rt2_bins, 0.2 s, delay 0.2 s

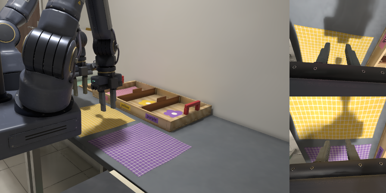R 305 -128 859, 1 -10 -99, 100 4 0, 36. L 314 83 858, 1 -10 -99, 100 4 0, 36. Base. Camera -217 -819 1192, 68 66 -31, 71 -70 6

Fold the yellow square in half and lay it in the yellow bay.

0 128 128 128 128 128 128 172 128 128 127 129 128 128 172 128 128 128
